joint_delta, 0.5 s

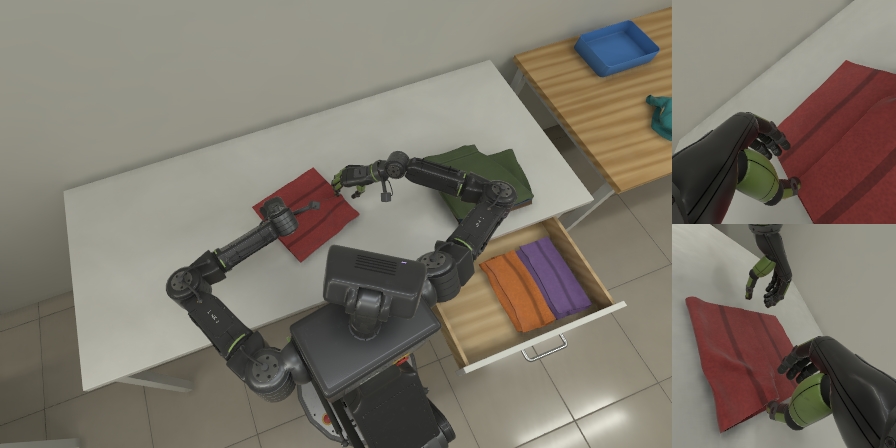R joints 54 70 -62 110 98 -41 -25, 465 -220 888, 12 20 -97, 58 78 24, 37, tips 15 21 125, 21 73 126, 4 73 125, -13 74 121, -27 76 110. L joints 79 21 -89 106 41 -86 84, 496 3 882, 3 0 -100, -100 4 -3, 37, tips 15 -21 125, 21 -73 125, 4 -73 125, -13 -74 122, -28 -76 109. Torso joints 375. Base. Camera -111 122 2066, 38 -20 -90, -50 -87 -2

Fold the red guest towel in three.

R494520472633165482924501t500500500i500500500m500500500r500499501l500500500 L488490464613449431578501t500500500i500500500m500500500r500500500l500500500 T499 B500500500
